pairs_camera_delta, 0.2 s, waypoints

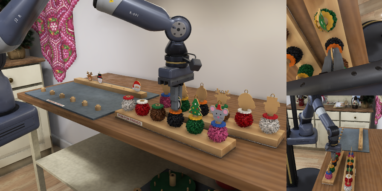R 99 30 772, 2 96 29, -71 22 -67, 2. Base. Camera 348, -3 -96 -29

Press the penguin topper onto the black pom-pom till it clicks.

position x=+0 y=+0 z=+0 grip=-2 | base forward=+0 left=+0 turn_left=+0.0
